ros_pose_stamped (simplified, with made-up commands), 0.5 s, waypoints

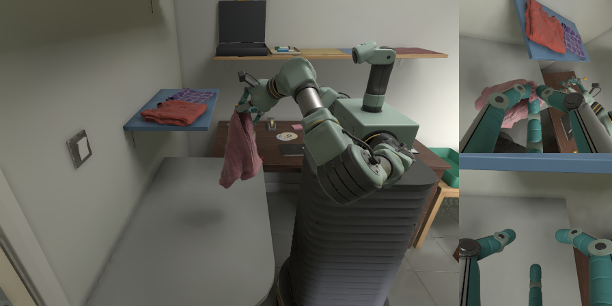R 488 -267 1084, 81 4 -59, -25 -88 -40, 62, tips 0 -39 147, 34 20 146, -34 20 147. L 473 87 1268, 57 -63 -53, 15 -56 82, 4, tips 0 10 148, 9 -5 148, -7 -7 147. Base. Camera 475 900 1543, 5 -88 -48, -100 -4 -2
right_pose: {position: {x: 0.4884, y: -0.2670, z: 1.0837}, orientation: {x: -0.867, y: 0.209, z: -0.435, w: 0.128}}
right_gripper: {position: 0.0621}
right_thumb: {thumb_x: 0.0000, thumb_y: -0.0389, thumb_z: 0.1466}
right_index: {index_x: 0.0336, index_y: 0.0196, index_z: 0.1464}
right_middle: {middle_x: -0.0341, middle_y: 0.0198, middle_z: 0.1469}
left_pose: {position: {x: 0.4726, y: 0.0867, z: 1.2681}, orientation: {x: 0.851, y: 0.205, z: 0.232, w: 0.423}}
left_gripper: {position: 0.0037}
left_thumb: {thumb_x: 0.0000, thumb_y: 0.0096, thumb_z: 0.1482}
left_index: {index_x: 0.0090, index_y: -0.0046, index_z: 0.1481}
left_middle: {middle_x: -0.0072, middle_y: -0.0067, middle_z: 0.1475}
base: {forward: 0.0000, left: 0.0000, turn_left: 0.000}

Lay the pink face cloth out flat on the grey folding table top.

right_pose: {position: {x: 0.4878, y: -0.2657, z: 1.0843}, orientation: {x: -0.866, y: 0.209, z: -0.435, w: 0.127}}
right_gripper: {position: 0.0623}
right_thumb: {thumb_x: 0.0000, thumb_y: -0.0391, thumb_z: 0.1467}
right_index: {index_x: 0.0339, index_y: 0.0198, index_z: 0.1465}
right_middle: {middle_x: -0.0345, middle_y: 0.0197, middle_z: 0.1470}
left_pose: {position: {x: 0.4720, y: 0.0884, z: 1.2686}, orientation: {x: 0.851, y: 0.205, z: 0.233, w: 0.424}}
left_gripper: {position: 0.0117}
left_thumb: {thumb_x: 0.0000, thumb_y: -0.0100, thumb_z: 0.1372}
left_index: {index_x: -0.0142, index_y: 0.0080, index_z: 0.1322}
left_middle: {middle_x: 0.0132, middle_y: 0.0077, middle_z: 0.1320}
base: {forward: -0.0396, left: 0.1359, turn_left: -0.015}
